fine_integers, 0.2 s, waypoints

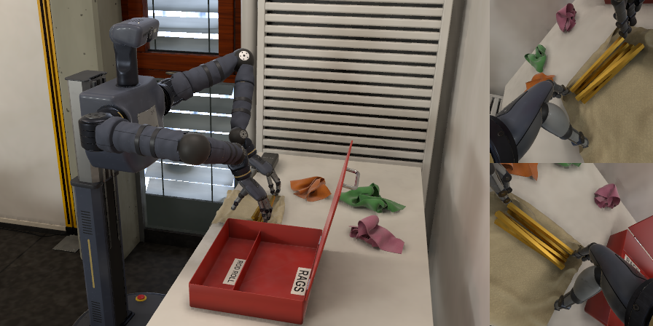R 466 46 846, -24 -8 -97, 96 14 -25, 96, tips 15 -12 123, 19 104 125, 4 106 125, -13 107 121, -28 104 102. L 438 252 837, -5 5 -100, -100 4 5, 96, tips 15 12 123, 19 -102 125, 4 -107 125, -13 -107 122, -28 -104 102. Base. Camera 1031 -1624 1747, -31 87 -38, 94 33 0
46567,4605,84569,-19535,-22746,3322,9600,1534,-1197,12274,1938,10385,12470,401,10639,12532,-1256,10661,12144,-2814,10424,10230,43788,25248,83654,21740,-22587,-1125,9600,1513,1236,12285,1944,-10207,12530,435,-10662,12510,-1289,-10737,12202,-2832,-10422,10233,0,0,0

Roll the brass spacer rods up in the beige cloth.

45819,4723,84294,-19300,-22940,3246,9600,1536,-1226,12367,2608,10843,12321,429,10617,12497,-1244,10659,12122,-2848,10451,10201,43159,25000,83245,21610,-22711,-1064,9600,1502,1195,12265,2554,-11048,12289,371,-10648,12527,-1328,-10829,12138,-2769,-10412,10220,1,0,-6
